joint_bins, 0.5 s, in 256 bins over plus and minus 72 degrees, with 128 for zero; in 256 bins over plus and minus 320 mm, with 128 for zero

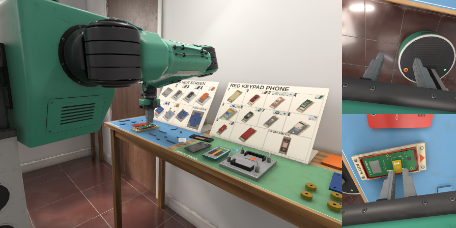R joints 93 3 -105 81 -85 75 -2, 571 95 49, -1 0 -100, 98 -19 -1, 14. L joints 80 69 -87 138 83 -88 58, 383 282 87, -1 0 -100, -18 -98 0, 56. Torso joints 577. Base. Camera -192 -579 305, 80 56 -21, 58 -82 3

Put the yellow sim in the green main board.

127 127 128 127 128 128 126 27 128 128 128 128 128 128 128 130 128 128 128 128
